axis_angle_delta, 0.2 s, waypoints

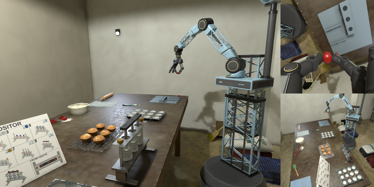R 140 -710 364, 0 0 -100, 30 -95 0, 17, tips 0 -21 174, 30 108 170, 0 19 177, -30 99 175. Base. Camera 1573 1087 566, -44 -88 -20, -89 45 -3

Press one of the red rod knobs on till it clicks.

position: 0.2 0.1 0.0; rotation: -0.12 0.98 0.13 0.2; gripper: 0.2; thumb: 0.0 3.6 -2.0; index: 0.0 0.0 0.0; middle: 0.0 -5.4 -3.7; ring: 0.0 0.0 0.0
base: 2.3 0.0 2.8
